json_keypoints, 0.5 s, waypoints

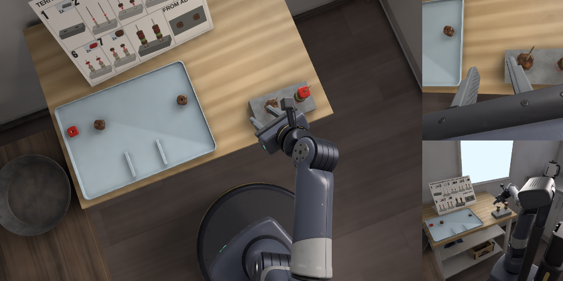R 406 -239 1001, 61 -7 -79, -11 -99 1, 42. Base. Camera 360 -41 1869, 10 -7 -99, -66 -75 -1
{"arm": {"points": [332.5, -230.6, 1096.0, 409.1, -208.4, 1001.1, 402.4, -270.1, 1001.5]}, "base": [0.0, 0.0, 0.000]}

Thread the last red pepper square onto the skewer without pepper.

{"arm": {"points": [437.7, -97.8, 1072.2, 490.8, -37.9, 977.5, 518.0, -93.6, 977.9]}, "base": [0.0, 0.1, 0.000]}
